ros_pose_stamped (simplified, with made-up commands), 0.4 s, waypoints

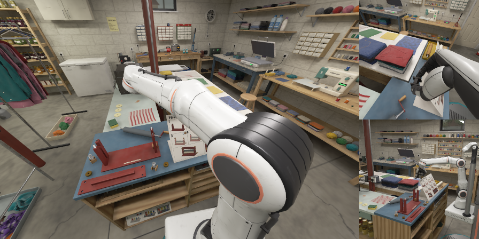R 628 120 306, 47 8 -88, 16 -99 -1, 13, tips 22 42 177, 22 88 179, 9 64 89, -14 60 80, -31 59 73. Base. Camera 26 143 676, 78 -13 -62, -16 -99 0
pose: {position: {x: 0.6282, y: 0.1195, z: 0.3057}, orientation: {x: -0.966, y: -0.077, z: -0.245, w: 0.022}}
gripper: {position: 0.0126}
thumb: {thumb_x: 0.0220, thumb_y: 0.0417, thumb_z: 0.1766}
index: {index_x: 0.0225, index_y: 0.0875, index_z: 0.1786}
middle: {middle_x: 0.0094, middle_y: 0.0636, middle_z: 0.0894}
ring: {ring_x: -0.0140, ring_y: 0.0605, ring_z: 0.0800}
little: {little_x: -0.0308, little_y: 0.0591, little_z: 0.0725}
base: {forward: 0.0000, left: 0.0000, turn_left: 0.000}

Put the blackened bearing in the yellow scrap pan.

pose: {position: {x: 0.6398, y: 0.0687, z: 0.3132}, orientation: {x: -0.969, y: -0.074, z: -0.237, w: 0.018}}
gripper: {position: 0.0000}
thumb: {thumb_x: 0.0235, thumb_y: 0.0546, thumb_z: 0.1734}
index: {index_x: 0.0241, index_y: 0.0743, index_z: 0.1752}
middle: {middle_x: 0.0093, middle_y: 0.0636, middle_z: 0.0893}
ring: {ring_x: -0.0141, ring_y: 0.0601, ring_z: 0.0803}
little: {little_x: -0.0303, little_y: 0.0591, little_z: 0.0725}
base: {forward: 0.0001, left: 0.0000, turn_left: 0.000}
